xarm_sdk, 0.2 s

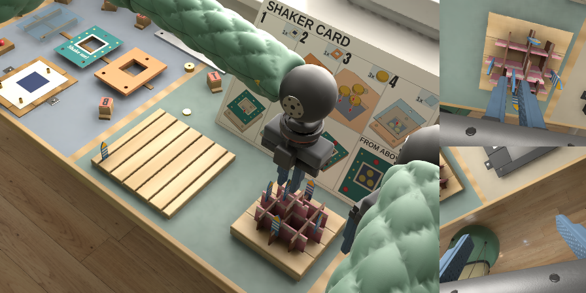R 634 -577 283, 0 0 -100, 0 -100 0, 110. L 741 -312 133, 0 0 -100, 21 -98 0, 16. Camera 223 -719 903, 45 52 -73, 79 -61 5
right.set_servo_cartesian([633.7, -576.9, 283.0, -179.9, 0.1, 0.0])
right.set_gripper_position(850)
left.set_servo_cartesian([741.4, -311.9, 132.9, 180.0, 0.2, 12.4])
left.set_gripper_position(120)

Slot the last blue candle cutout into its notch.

right.set_servo_cartesian([633.8, -577.0, 282.9, -179.9, 0.1, 0.0])
left.set_servo_cartesian([741.6, -312.0, 147.1, 180.0, 0.2, 12.4])
